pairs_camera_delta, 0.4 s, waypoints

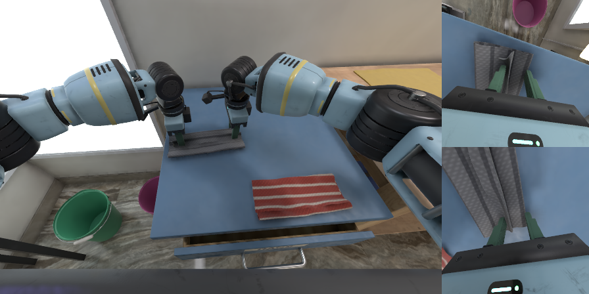R 43 -59 597, -1 57 82, -16 -81 56, 40. L -134 -35 578, 0 58 81, -17 -80 57, 40. Base. Head 0 52. Camera 572, 0 -62 -79

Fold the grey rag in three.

R: position x=+1 y=-14 z=-27 | L: position x=+1 y=-14 z=-27 | base forward=+0 left=+0 turn_left=+0.0
